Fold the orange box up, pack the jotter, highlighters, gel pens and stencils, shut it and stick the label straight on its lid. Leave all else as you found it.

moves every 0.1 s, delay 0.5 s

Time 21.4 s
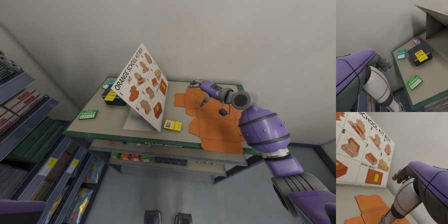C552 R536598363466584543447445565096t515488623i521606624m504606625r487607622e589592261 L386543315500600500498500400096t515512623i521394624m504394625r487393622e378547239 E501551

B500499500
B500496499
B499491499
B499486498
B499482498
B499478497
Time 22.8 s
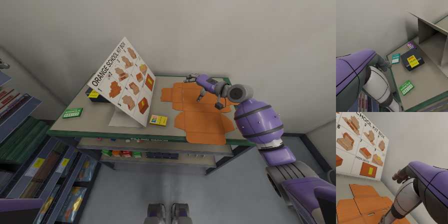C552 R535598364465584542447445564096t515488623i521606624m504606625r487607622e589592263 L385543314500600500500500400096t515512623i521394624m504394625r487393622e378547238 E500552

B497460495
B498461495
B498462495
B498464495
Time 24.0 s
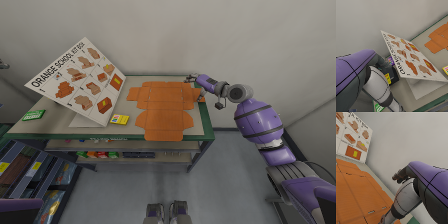C552 R535598364465584542447445564096t515488623i521606624m504606625r487607622e588592263 L385543314500600500500500400096t515512623i521394624m504394625r487393622e378547238 E500552

hold
hold
hold
hold
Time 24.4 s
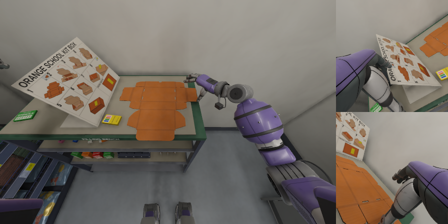C552 R535598364465584542447445564096t515488623i521606624m504606625r487607622e588592262 L385543314500600500500500400096t515512623i521394624m504394625r487393622e377547238 E500552

hold
hold
hold
hold
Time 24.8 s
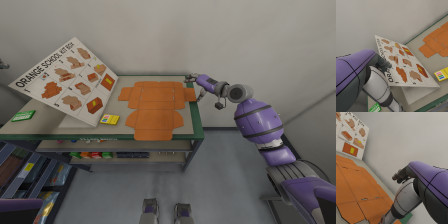C552 R535598364465584542447445564096t515488623i521606624m504606625r487607622e589592262 L385543314500600500500500400096t515512623i521394624m504394625r487393622e379547238 E500552

Rt509505502i500504498m500501500
Rt540530500i502512494m500511498r500505499
Rt559560485i504528483m500527493r498515494
Rt549585465i505536474m500535486r497524488
Rt508589452i504530476m500530483r496526484
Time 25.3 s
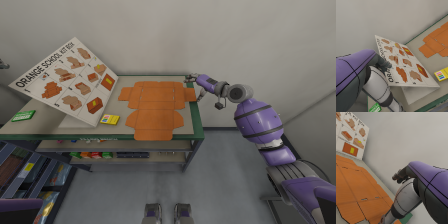C552 R535598364465584542447445564096t515488623i521606624m504606625r487607622e589592262 L385543314500600500500500400096t515512623i521394624m504394625r487393622e378547238 E500552

Rt483562463i502514486
Rt483528483m501509492
Rt488508498i498494506m500501499
Rt496492507i493470523m499477514r500486509
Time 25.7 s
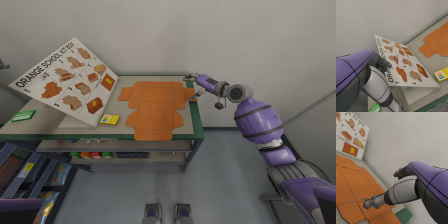C552 R535598364465584542447445564083t565526619i523622616m504625622r487616619e589592262 L385543314500600500500500400096t515512623i521394624m504394625r487393622e378547238 E500552

Rt490478512i491437530m499423513r502443515
Rt480464510i493418520m502401477r506409488
Rt469455499i498434505m503423457r506421456
Rt474466494m503468459r506457452
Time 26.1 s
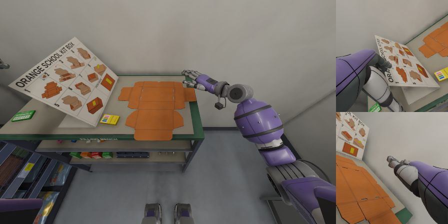C552 R535598364465584542447445564031t562600576i526642598m504649606r483638605e589592262 L385543314500600500500500400096t515512623i521394624m504394625r487393622e378547238 E500552

Rt483478494i501487497m501494483r502490472
Rt492491498i500496499m500498493
Rt497497499m500500495r500500494
Rt498498498r500501495 Lt509495502i500496498m500499500
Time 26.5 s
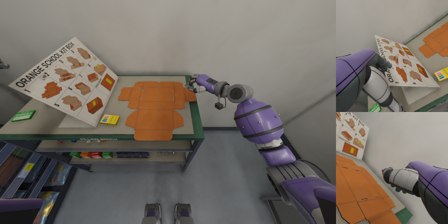C552 R535598364465584542447445564000t545575589i516572629m504558607r486562611e589592262 L385543314500600500500500400096t515512623i521394624m504394625r487393622e378547238 E500552

Rt498498499 Lt540471500i501488494m500489498r500496499
Rt498498499i500498500 Lt559440485i504472483m500473493r498485494
Ri500499500 Lt549415465i505464474m500465486r497476489
Lt508411452i505470476m500469483r496473484
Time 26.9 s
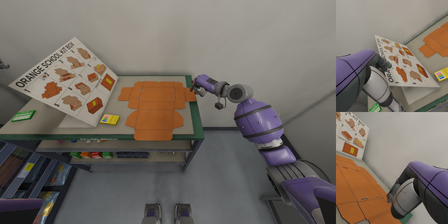C552 R535598364465584542447445564000t523546582i517549625m506543576r490539570e589592262 L385543314500600500500500400096t515512623i521394624m504394625r487393622e378547238 E500552

Lt483438463i503486486m501483488r497482487
Lt483471482m501491492r498491492
Lt489492497i498506506m500500499r499496496
Lt496508507i492529523m499530516r500512509
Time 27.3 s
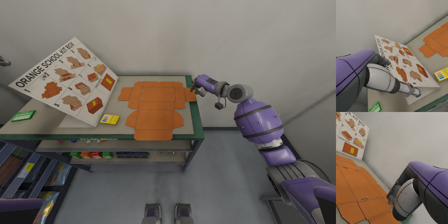C552 R535598364465584542447445564000t521544581i517548624m506544574r490540566e589592262 L385543314500600500500500400075t574460612i524371612m504369619r486379616e378547238 E500552

Lt490522512i489562530m499577513r503555517
Lt481536510i493582520m501598477r506591492
Lt469545499i498564507m503573456r507583454
Lt472536493i501533498m502531459r504546451
